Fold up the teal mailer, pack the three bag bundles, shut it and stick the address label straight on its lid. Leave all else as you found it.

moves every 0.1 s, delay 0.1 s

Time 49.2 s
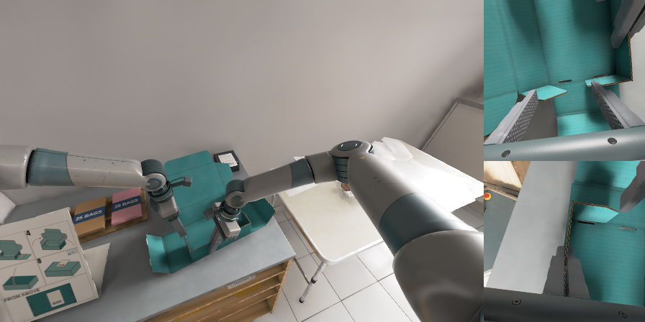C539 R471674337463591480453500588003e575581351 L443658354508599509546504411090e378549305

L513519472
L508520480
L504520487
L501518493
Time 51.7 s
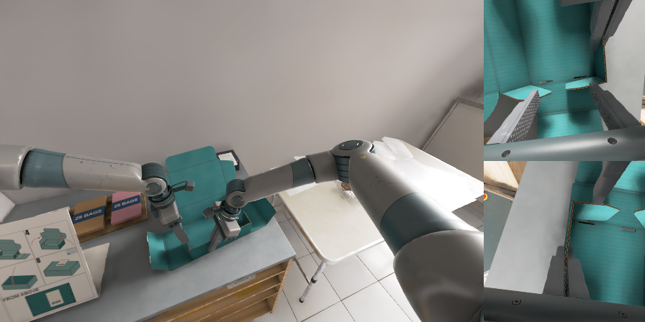C539 R471673338462591481454499589003e576581351 L446656347509599505546500411085e377547304

L479488541
L480492540
L485495530500500500500
L491497517
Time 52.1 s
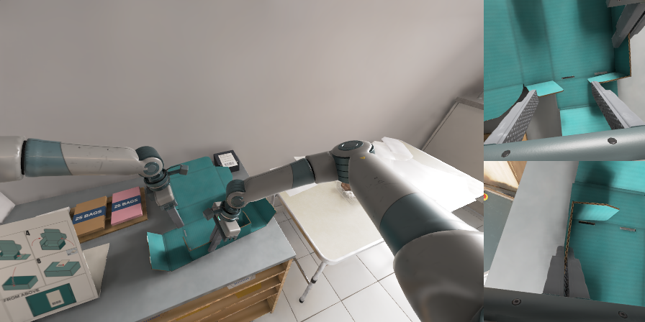C539 R471673338462591481454499589003e576581351 L439651360509600504546500411091e378546305

hold
hold
hold
hold
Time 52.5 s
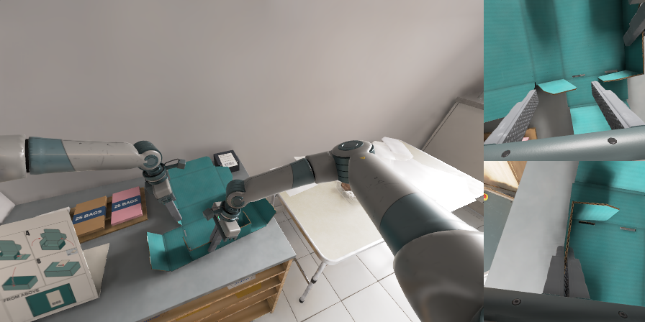C539 R471673338462591481454499589003e576581351 L437651364509599504546500411091e378547305

L495511505
L491523510500501500500e507516506
L491533510e508523507
L495534506
L499526499
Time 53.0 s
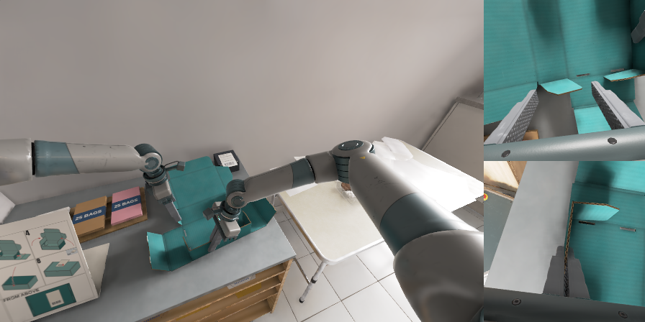C539 R471673338462591481454499589003e576581351 L435656367509600504545499411091e379550306

L502516493
L504508490
L506502488
L508496485
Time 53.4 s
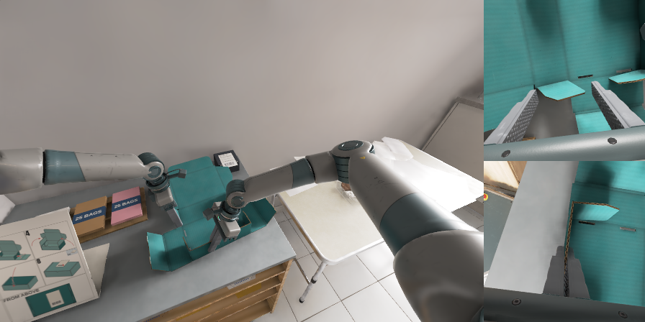C539 R471673338462591481454500589003e576581350 L435663366509599504545499411091e380555306

L510491481
L513489477
L515490474
L516494472e499493499
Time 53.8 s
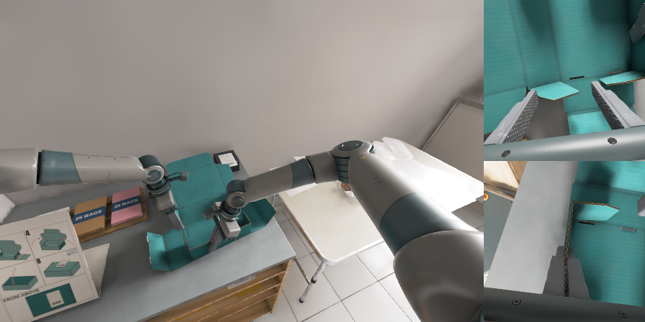C539 R471673337462591481454500589003e576581350 L438661361509599505545500411091e379553306

L517497472e502494501
L517502472
L517505472
L515509473
